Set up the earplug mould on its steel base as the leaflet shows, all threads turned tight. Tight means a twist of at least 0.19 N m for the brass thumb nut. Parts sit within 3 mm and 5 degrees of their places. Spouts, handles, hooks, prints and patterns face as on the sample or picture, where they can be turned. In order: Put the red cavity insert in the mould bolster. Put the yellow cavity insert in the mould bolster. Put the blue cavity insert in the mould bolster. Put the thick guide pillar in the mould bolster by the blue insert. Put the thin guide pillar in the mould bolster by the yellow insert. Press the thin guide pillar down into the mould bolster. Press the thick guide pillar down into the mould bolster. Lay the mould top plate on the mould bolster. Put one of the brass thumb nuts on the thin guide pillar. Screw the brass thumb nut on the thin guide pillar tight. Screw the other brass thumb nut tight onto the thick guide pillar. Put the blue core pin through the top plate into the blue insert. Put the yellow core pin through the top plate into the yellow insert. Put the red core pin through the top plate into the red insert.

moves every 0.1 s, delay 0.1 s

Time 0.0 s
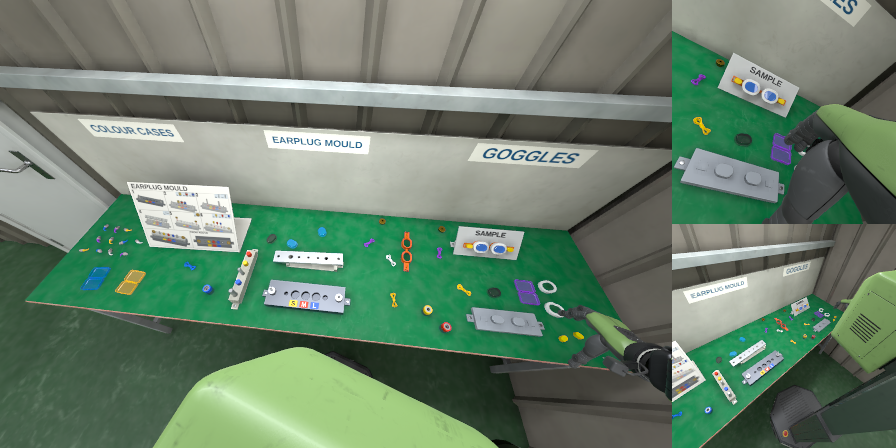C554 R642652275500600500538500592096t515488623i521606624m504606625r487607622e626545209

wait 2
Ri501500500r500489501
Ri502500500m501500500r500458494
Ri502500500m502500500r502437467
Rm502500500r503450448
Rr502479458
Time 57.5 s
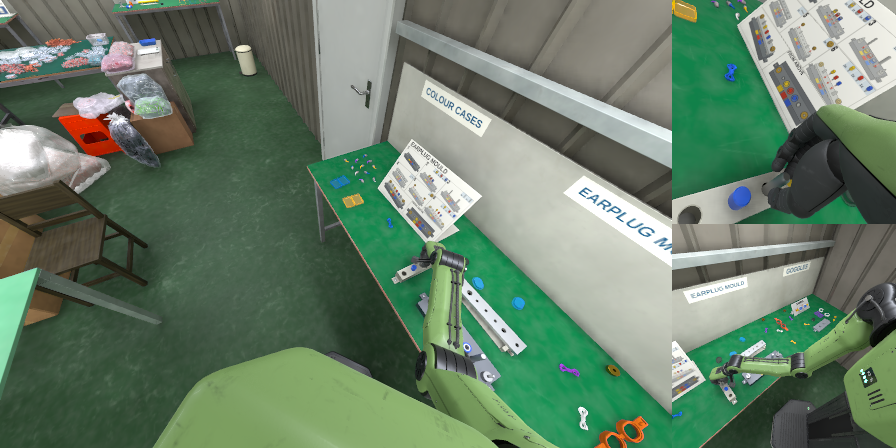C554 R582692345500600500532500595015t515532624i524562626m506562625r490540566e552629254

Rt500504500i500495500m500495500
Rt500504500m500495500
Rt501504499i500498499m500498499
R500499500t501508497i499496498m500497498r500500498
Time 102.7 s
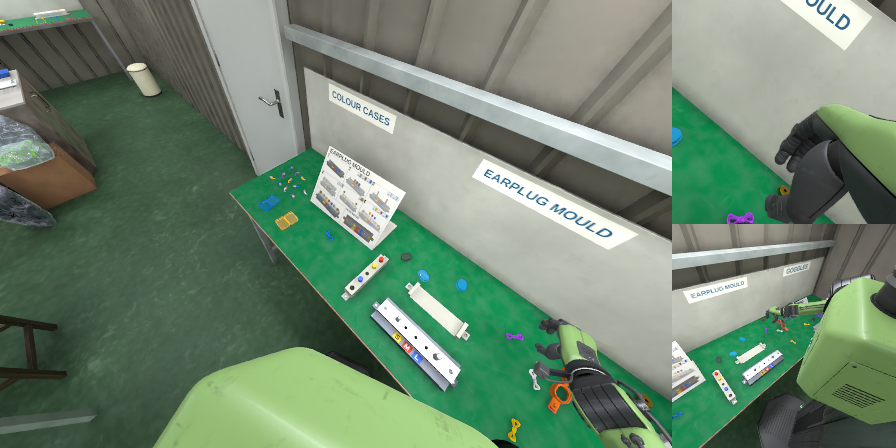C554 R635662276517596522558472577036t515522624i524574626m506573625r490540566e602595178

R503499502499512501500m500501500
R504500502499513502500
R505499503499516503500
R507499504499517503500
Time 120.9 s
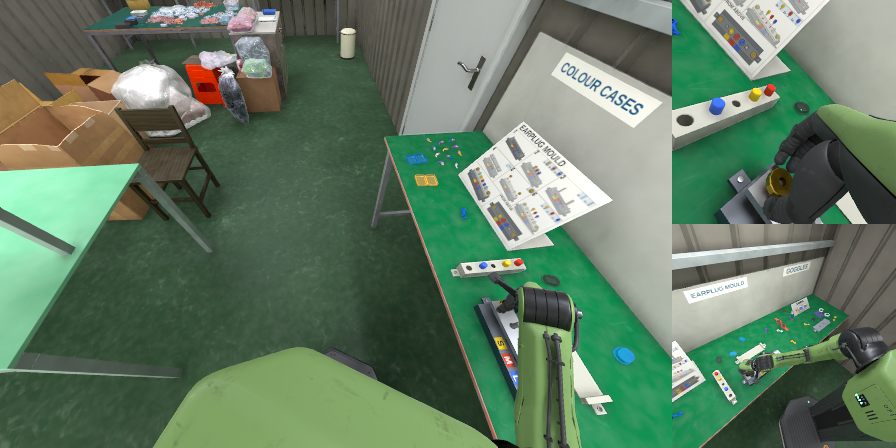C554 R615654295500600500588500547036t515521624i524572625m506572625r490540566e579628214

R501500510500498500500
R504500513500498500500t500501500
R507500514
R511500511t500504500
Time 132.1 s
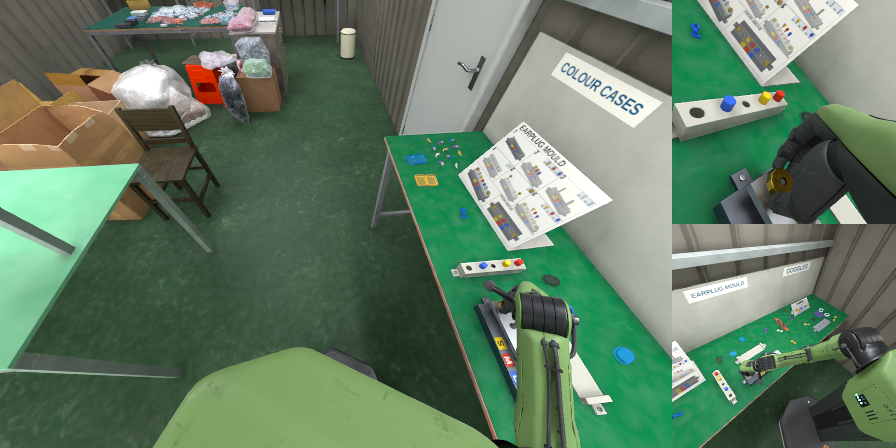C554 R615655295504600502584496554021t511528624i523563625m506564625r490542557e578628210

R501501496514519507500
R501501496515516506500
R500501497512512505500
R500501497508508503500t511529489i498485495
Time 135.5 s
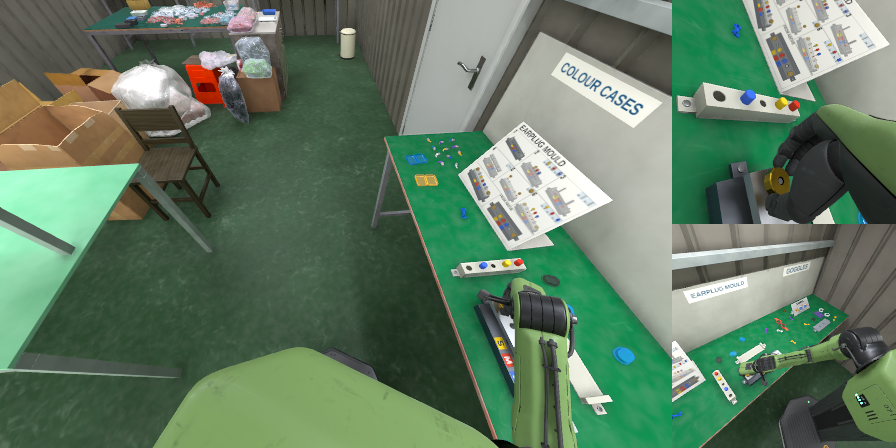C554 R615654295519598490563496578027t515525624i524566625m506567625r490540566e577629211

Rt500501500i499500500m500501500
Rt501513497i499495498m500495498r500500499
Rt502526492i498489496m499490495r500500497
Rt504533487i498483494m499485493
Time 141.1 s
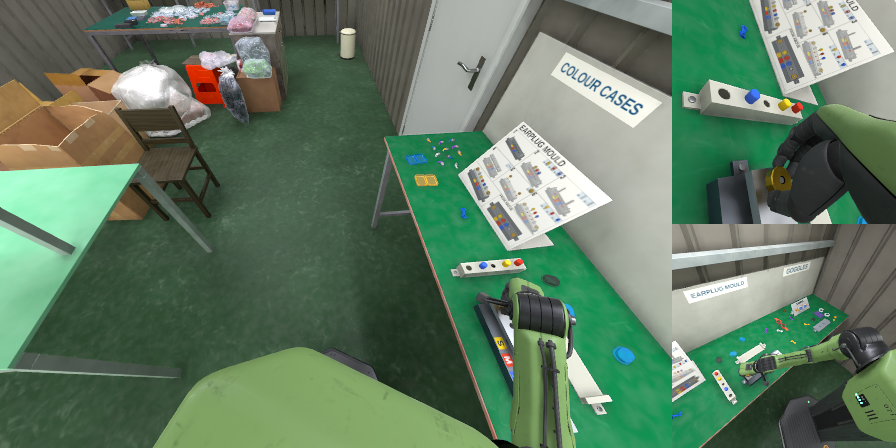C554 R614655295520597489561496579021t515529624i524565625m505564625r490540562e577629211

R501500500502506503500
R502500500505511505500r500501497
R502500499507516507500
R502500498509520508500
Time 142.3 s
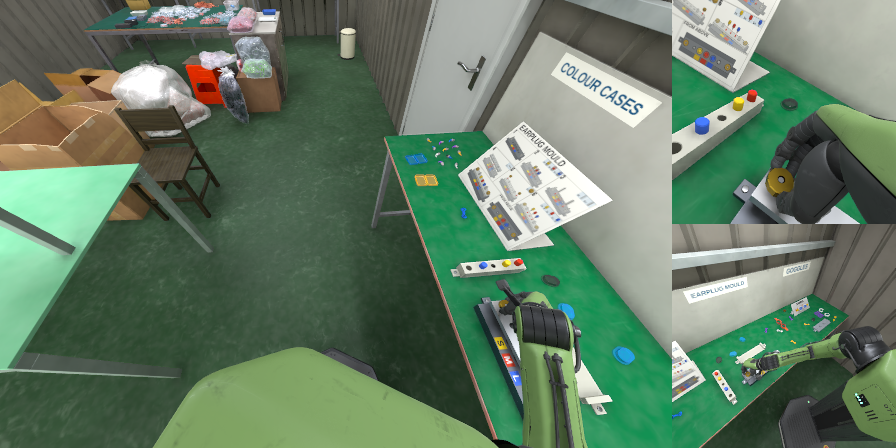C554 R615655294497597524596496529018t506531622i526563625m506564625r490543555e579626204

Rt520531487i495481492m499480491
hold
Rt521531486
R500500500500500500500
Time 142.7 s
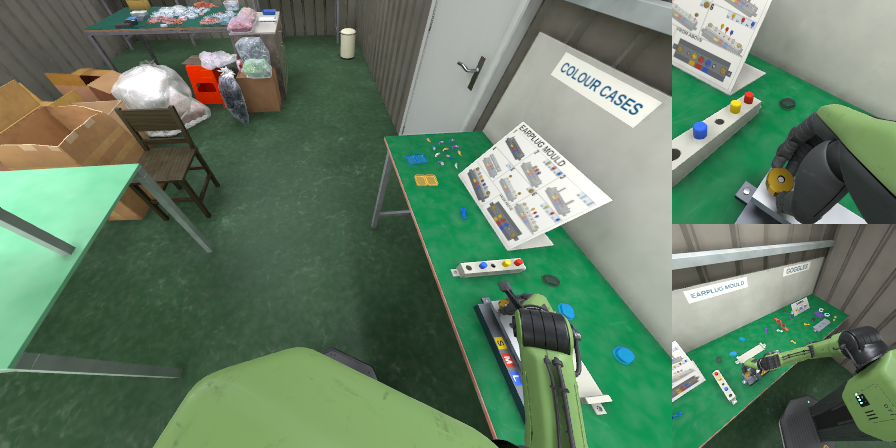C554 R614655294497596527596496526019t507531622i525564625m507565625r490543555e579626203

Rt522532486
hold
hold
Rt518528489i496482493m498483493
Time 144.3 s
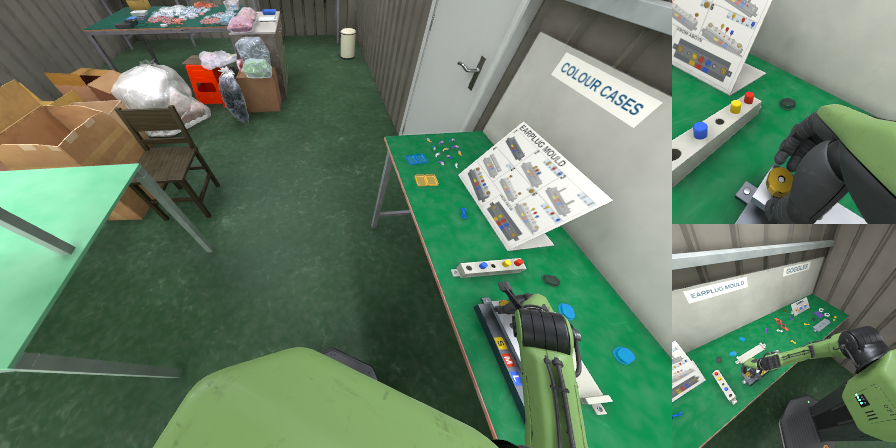C554 R615655294497596527596496526038t514521625i524573626m506573625r490541564e579626202

hold
hold
R500499500497499499500
R501498500493496498500
R500498502488489496500
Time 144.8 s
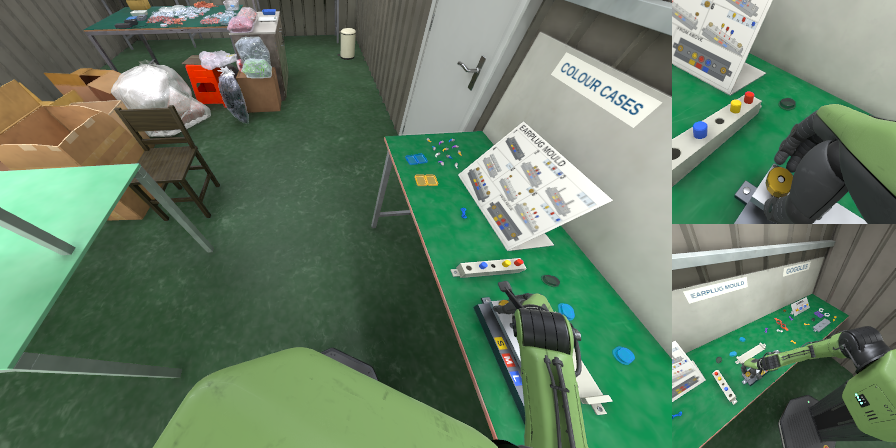C554 R615655294497597526596496527037t515521625i524573626m506573625r490540566e579626203

R499498504484483494500
R499499504482478492500
R499500503483474490500
R498501502486474489500
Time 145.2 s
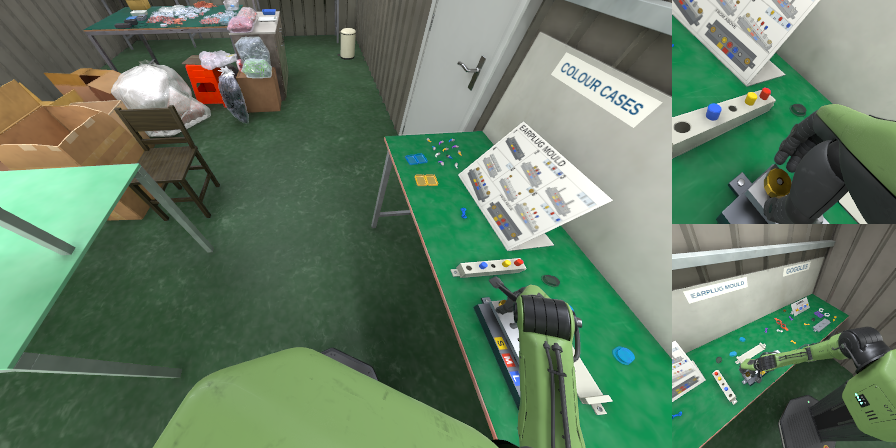C554 R615654294502600504587496549037t515521625i524573626m506573625r490540566e579628210

R498501501488476490500t500505500i500495500m500496500
R498502501492482492500i500494500
R498502501495488495500t500505500i500494500m500496500
Rt500505500i500494500m500496500
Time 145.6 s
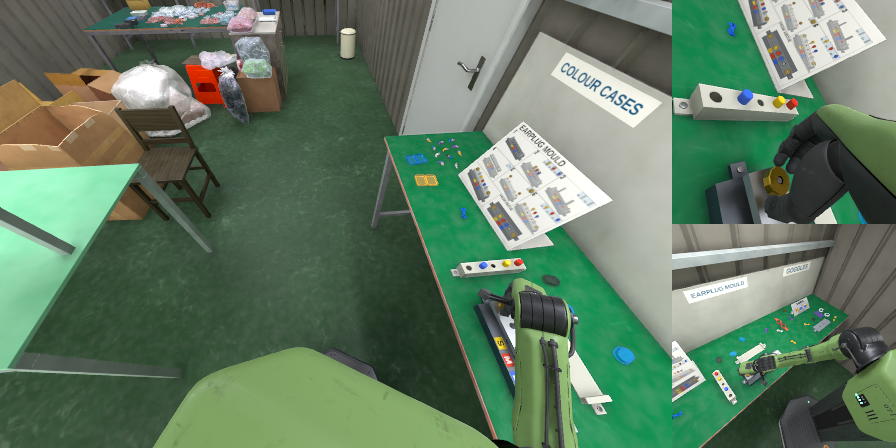C554 R615654295518598490565496576030t515524625i524569626m506570625r490540566e577629211

Rt500505500i500494500m500496500
Rt500500499i500499499m500496500
R500501500500500500500t500499499m500495500
Rt501510498i499492498m500497499
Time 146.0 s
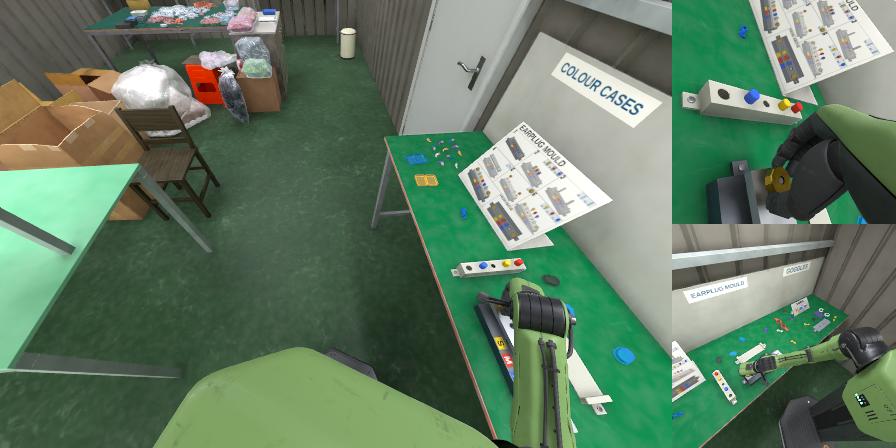C554 R615655294520597489561496579025t515526625i524566626m506566625r490540566e577629211

Rt502523494i498486497m500493497r500500498
Rt503529491i498484496m499490495r500500497
R500500499501503501500
R501500500503506503500i497484495r500500497
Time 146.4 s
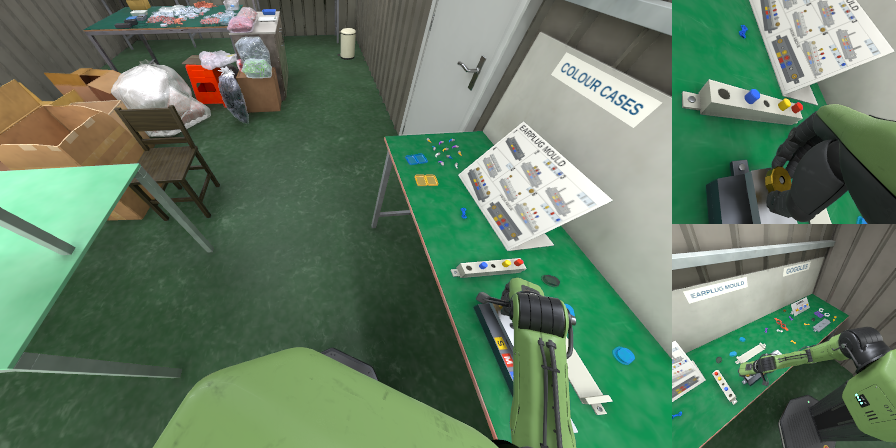C554 R615655294520597489561496579021t515528624i525565626m506564625r490540563e577629211

R501500500505511505500r500500497
R502500499507516507500
R502500498509519508500r500500497
R502500498511521508500
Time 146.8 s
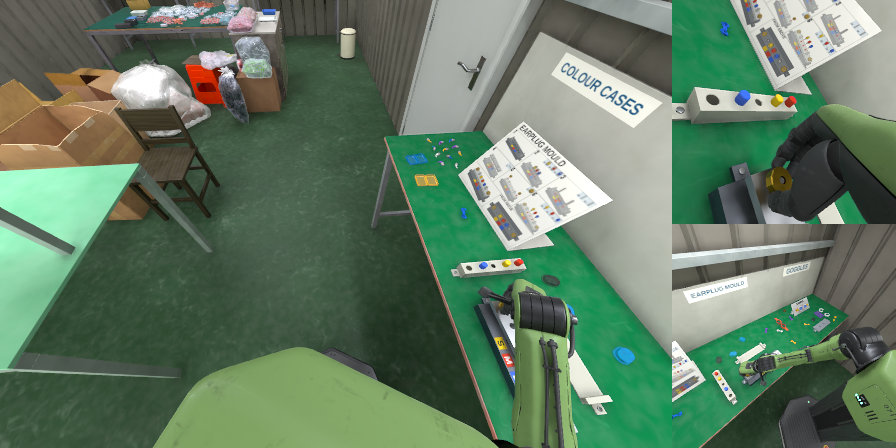C554 R615655294512599493573496569021t513528624i524564626m505564625r490540560e577629211

R502500497513521508500t506526491r500501497
R502500497514520508500
R501501497514518507500
R501501497514515506500r500501499
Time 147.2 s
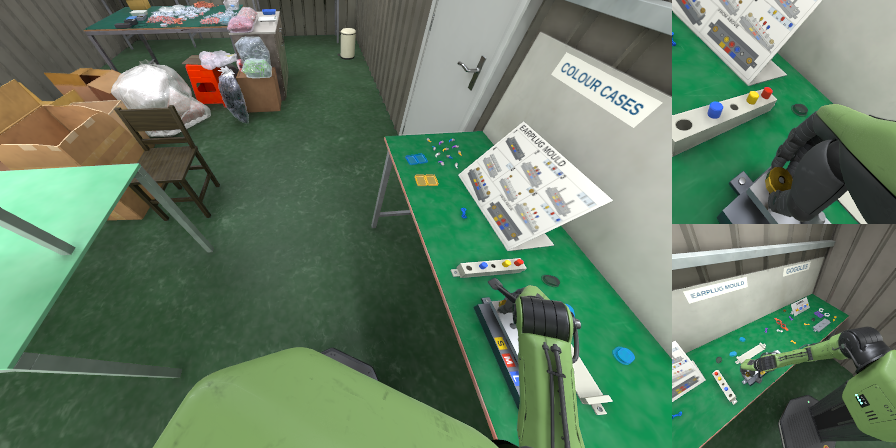C554 R615655294500599510590496542021t513528624i524564626m505564624r490541557e579628208

R501500497512511504500t505528490i497483494m500490497
R500500498508506502500t506531488i497481493m500488496r500502499
R500500499504503501500t508534485i496479492m500486495
Rt509536484i496478491m500485494
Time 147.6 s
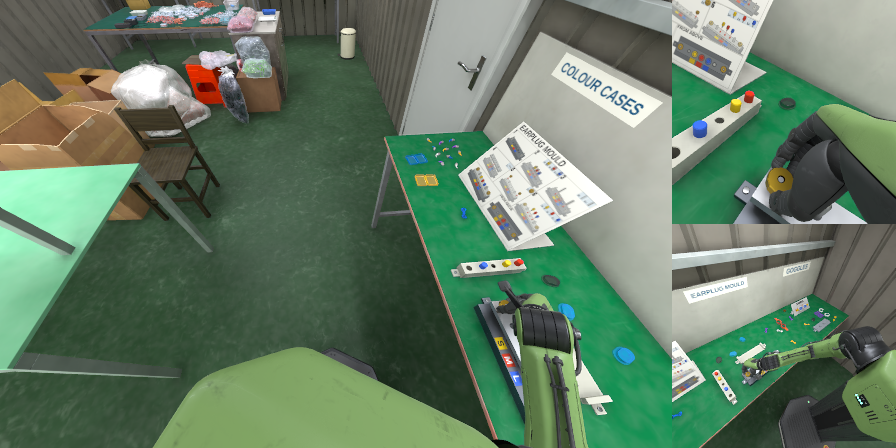C554 R615655294497596527596496526021t512529624i525564626m506565624r490543556e579626202

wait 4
Rt505519494i498489496m500492497
Rt499500500i499500500m500499500
Rt500499500i500501500m500501500
Rt500498500i500502500m500502500
Rt501497500i500503500m500503500
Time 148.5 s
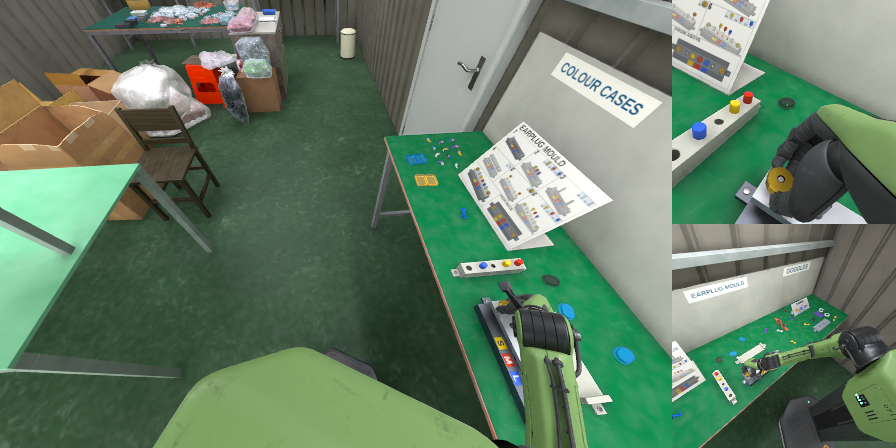C554 R615655294497596527597496525024t512527624i524566627m506566624r490543556e579626202

Rt501492500i499509499m500508501r500499502
Rt502493500i499507499m500508501r500499505
R500500500t502496500i499503499m500503501r500499505
Rt502500500m500499500r500499505
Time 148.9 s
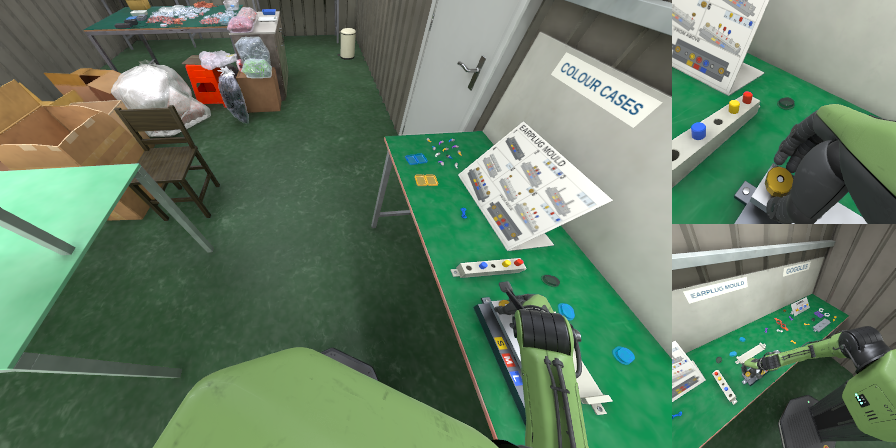C554 R615655294497596528597496525038t513521624i524574626m506573625r490542558e579626202

Rm500498500r500499505
Ri500499500r500499504
Rr500499503
hold
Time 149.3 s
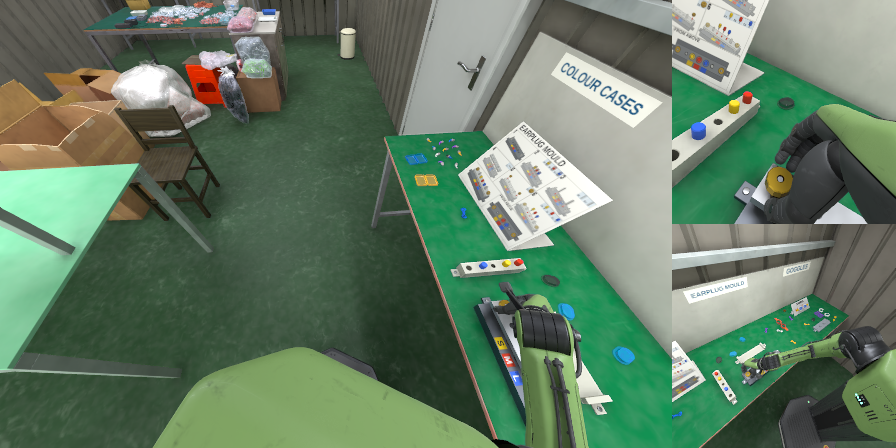C554 R615655294497596528597496525037t515521624i523573625m506573625r490541564e579626202

hold
R500499501497498499500
R500498501493495498500
R500497503487489496500
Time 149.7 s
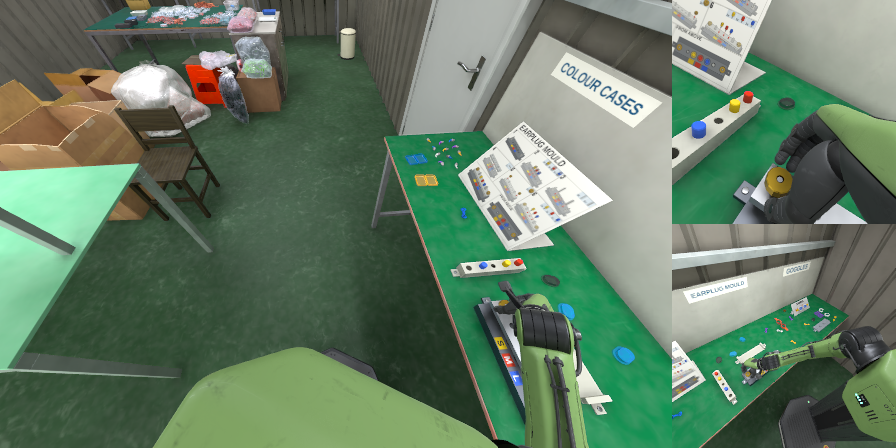C554 R615655294497597525596496527037t515521624i523573625m506572625r490540566e579626203

R499498503483483493500
R498498504482477491500
R498499503483474490500t500504500i500496500m500496500
R498501502486474490500t500505500i500495500
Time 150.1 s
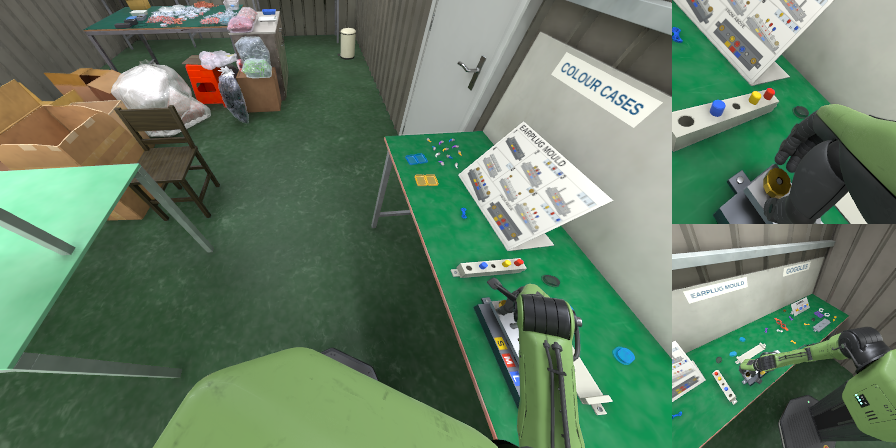C554 R615654294504600501584496554037t515521624i523573625m506572625r490540566e579628209

R498502501488476490500i500495500m500495500
R498503501492482492500t500504500i500495500m500495500
R498502501496489495500t500504500i500495500m500495500
R499501500498495498500t500501500i500501500m500495500
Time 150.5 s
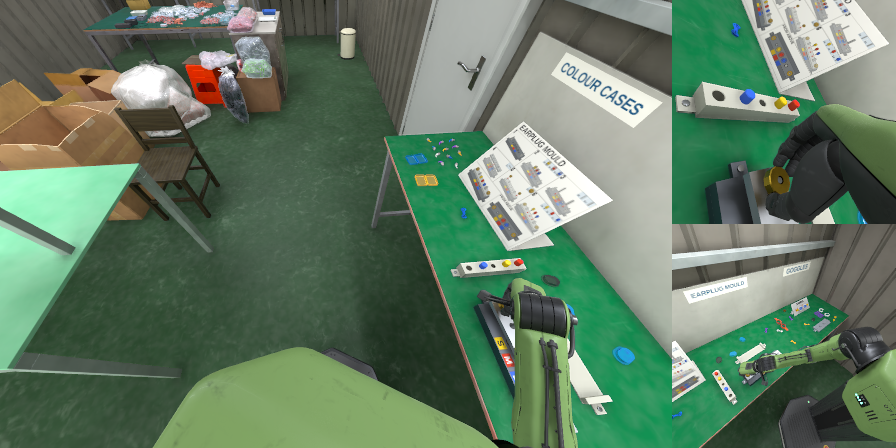C554 R615655294520597490562496578025t515526624i524567626m506566625r490540566e577629210

R499501500t501506499i500496499m500498499
Rt502519494i499489497m499492496r500500498
R500501500500500500500t503531488i498482494m499486493r500500497
Rt504534485i497481493m499484492
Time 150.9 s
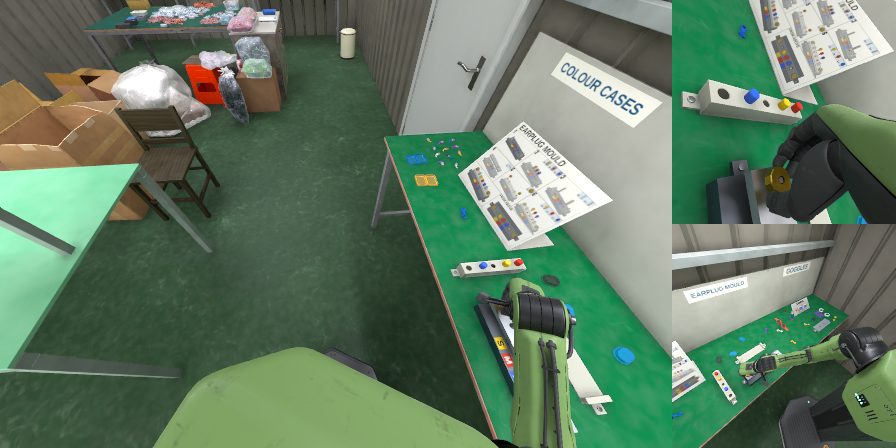C554 R615655294520597489561496579022t515528624i524566625m506565625r490540565e577629211

R500500500t504534486m500483493r500500497
Rr500500497
R500500500501503501500
R501500500502506503500r500500497
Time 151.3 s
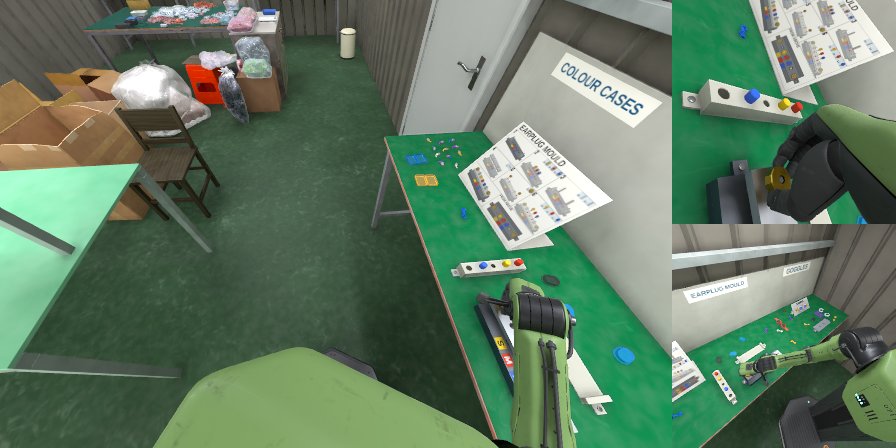C554 R615655294520597489561496579021t515529624i524565625m506564625r490540561e577629210

R501500500505511505500
R501500499507516507500r500501497
R502500498509519508500
R502500497511521508500
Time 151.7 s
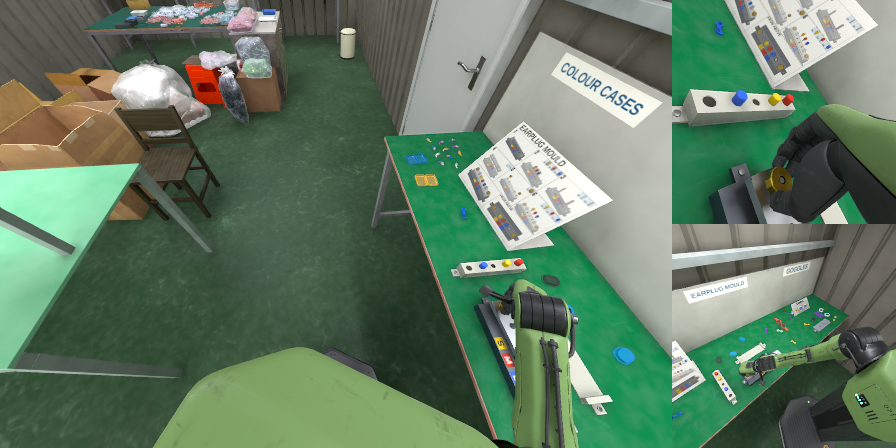C554 R615655294510599495575496566021t511529624i524564625m507565625r490541558e577629211

R502500497513522508500t510534485r500501499
R502500496514521508500
R501501496514518507500t514534485m498481491r499501499
R501501496514516506500t516533485i497484494
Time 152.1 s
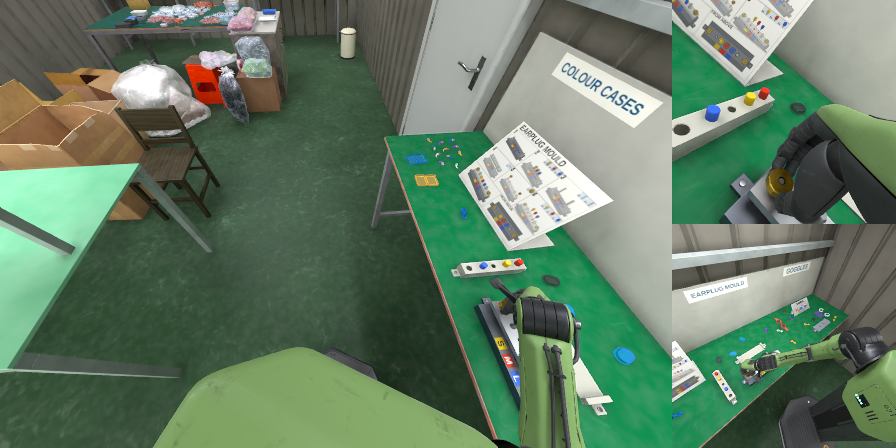C554 R615655294499599512592496540019t507530623i524564625m508565625r490542556e579628208

R501501497512511504500
R500501497508507502500t518532486i497483493r500501500
hold
Rt520531487i496481493m497480491
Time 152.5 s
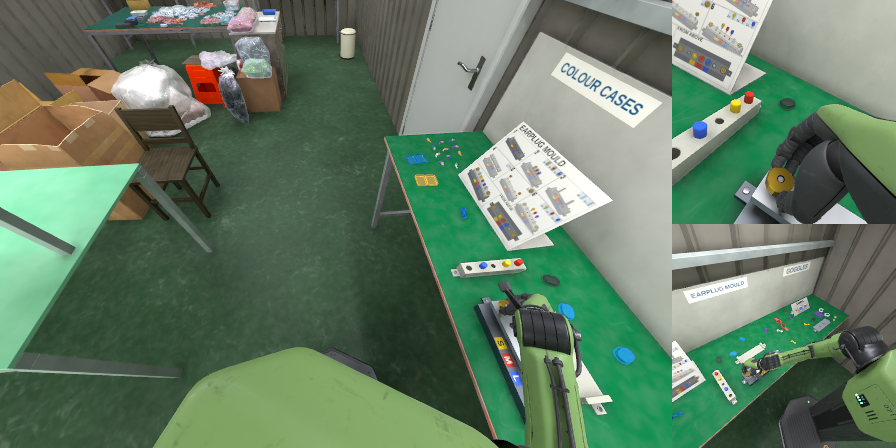C554 R615655294497596527596496526018t506532622i525564625m508565625r489543556e579626202

R501500500500501500500
Rt521531486
Rt515525491i496485495m499486494
Rt506508498i498495498m500495498
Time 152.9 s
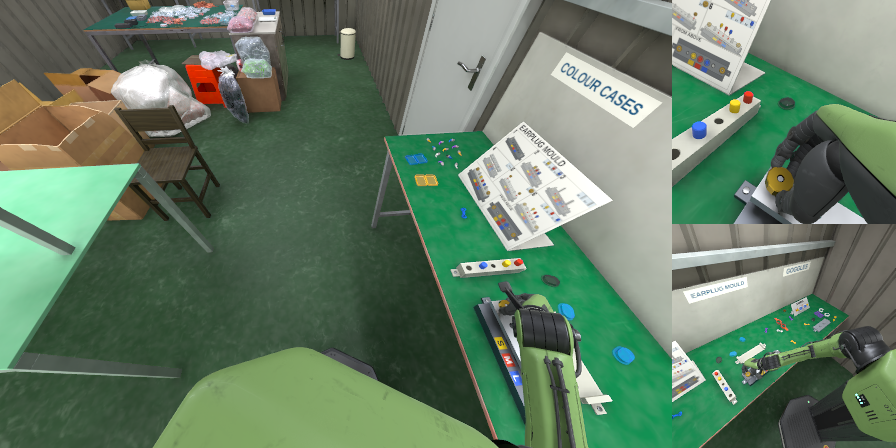C554 R615655294497596527596496526018t507532622i526564625m505564625r489543556e579626202

R501500500t500499500i500501500m501501500
Rt500498500i500502500m501502500
Rt501497500i500503500m501503500
Rt501496500i500504500m500504500
Rt505491501i499507499m500506500r500498504
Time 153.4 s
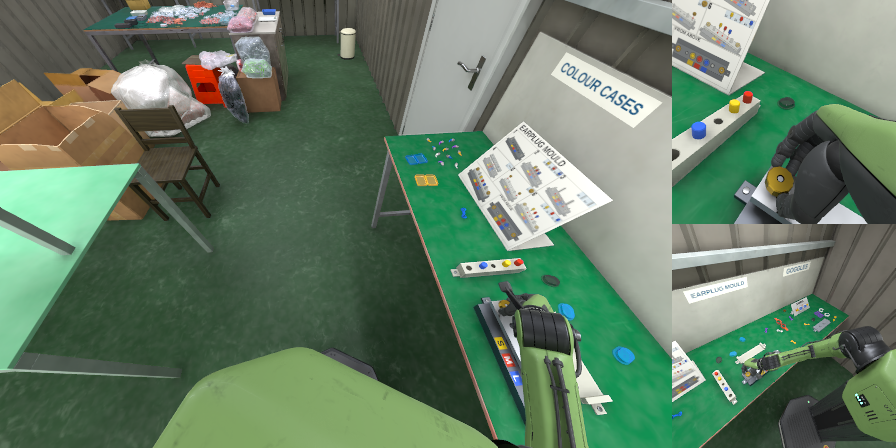C554 R615655294497596527597496525023t506529622i526567626m506567625r489543556e579626202

Rt507493502i499505500m500504500r501497506
Ri499502500r501497507
Rt504499501i499500500r500499505
Rr500500504
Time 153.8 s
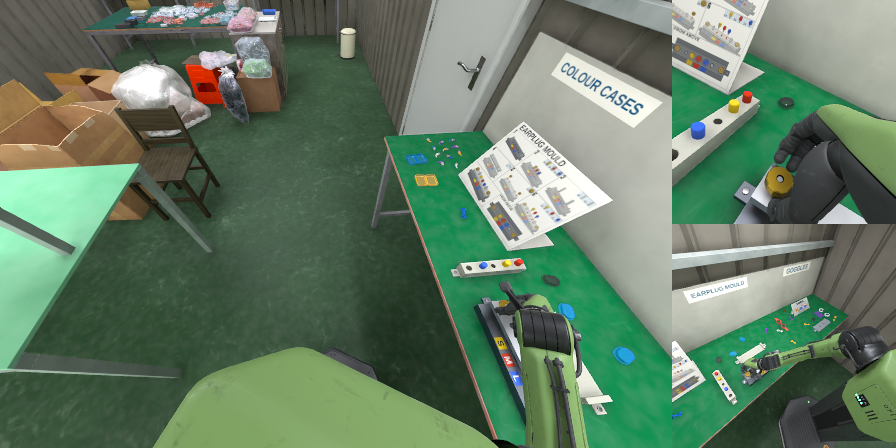C554 R615655294497596527597496525037t512521624i525573625m506573625r490540562e579626202

hold
Rt501500500
hold
hold
R500495500500501500500
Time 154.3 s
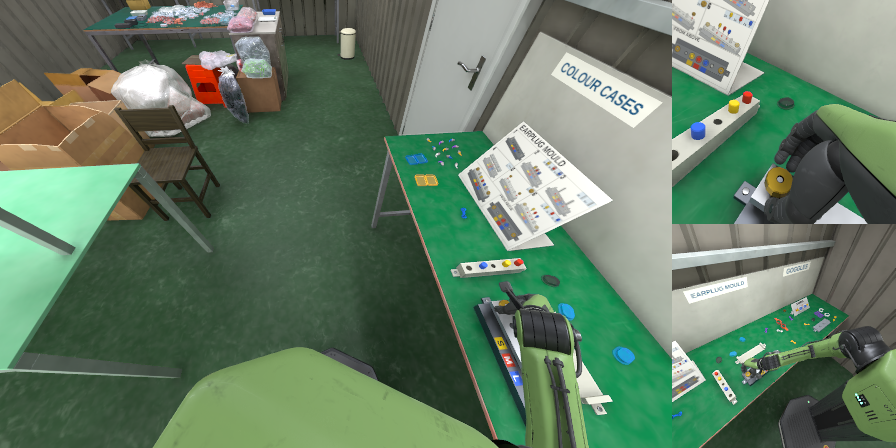C554 R615655294497596527597496525037t515521624i524573625m506573625r490540566e579626202

R500489500499501499500
R501487500498498497500
R503487501497494495500
R507489502495491493500
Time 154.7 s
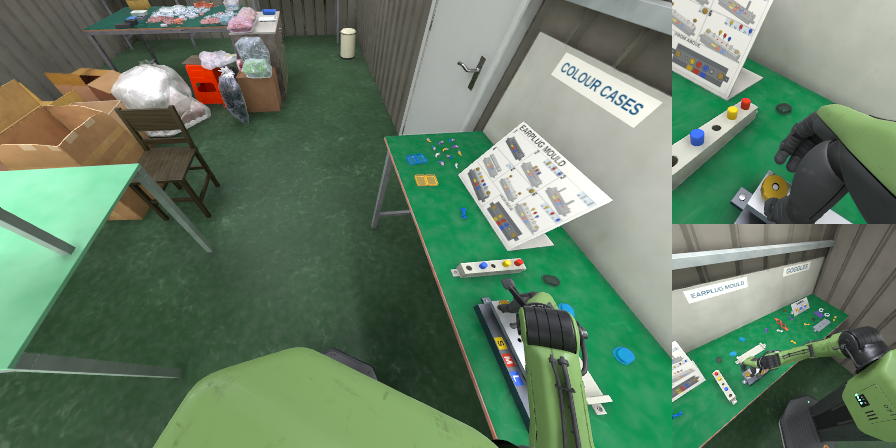C554 R615651294499597525596494527037t515521624i524573625m506573625r490540566e581626203

R511491503495489491500
R514494504495488490500
R515496503495487489500
R514498503496487489500
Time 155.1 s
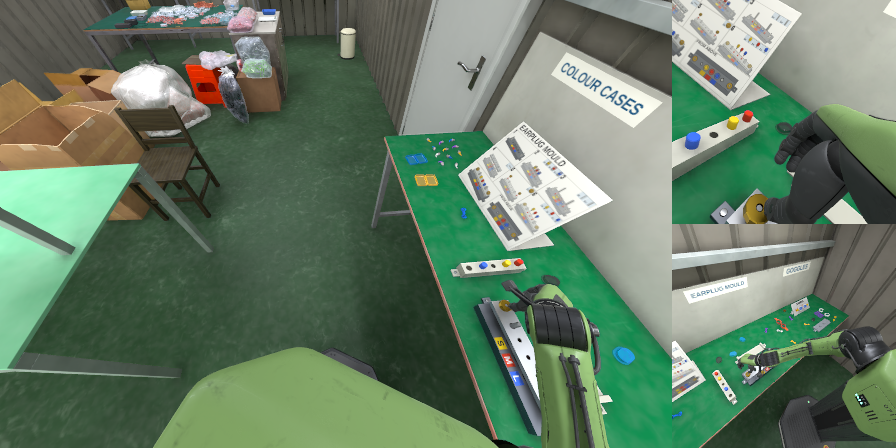C554 R621647295509598519589484543037t515521624i524573625m506573625r490540566e584624203

R514499503497487489500
R517500503499488489500
R521500503502489490500
R528501504504493492500
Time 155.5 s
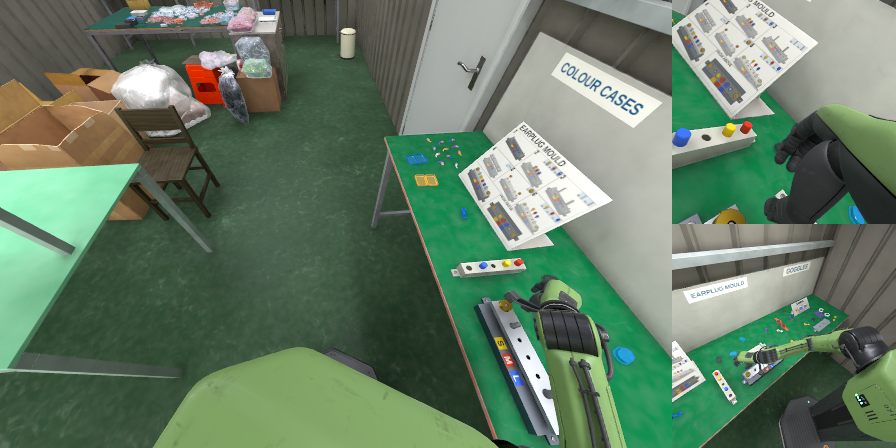C554 R628647296521596519575472560037t515521624i524573625m506573625r490540566e588620200

R536501505504497494500
R539501506503502496500
R537500507502505498500
R528500505501505499500
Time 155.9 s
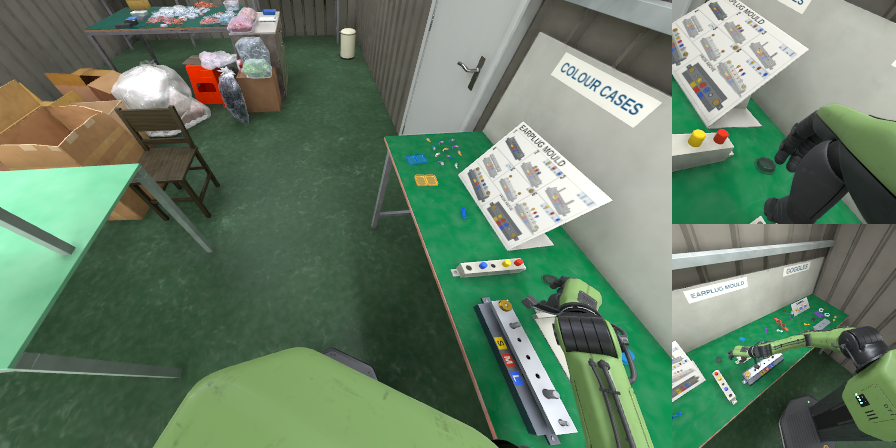C554 R643648299528593523571463560037t515521624i524573625m506573625r490540566e594616200

R518499503
hold
R503498500500501500500
hold
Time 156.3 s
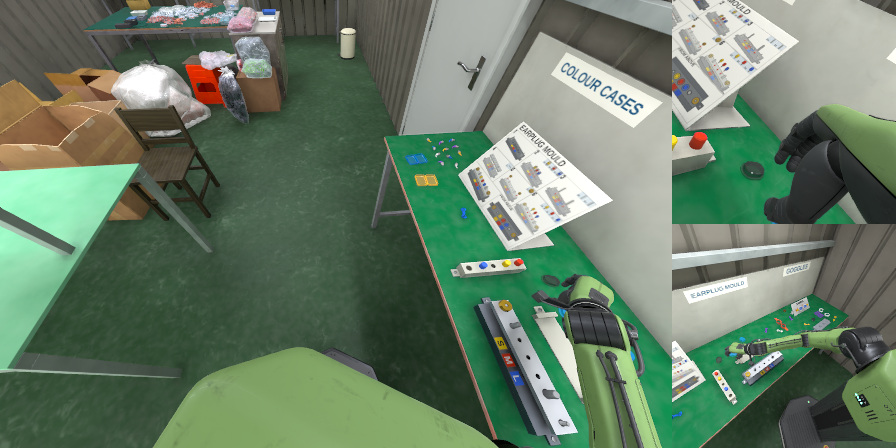C554 R650648300530593523573462557037t515521624i524573625m506573625r490540566e596615204

R500499500500500500500
hold
R500500500 B500500496
B499500491
B498500483
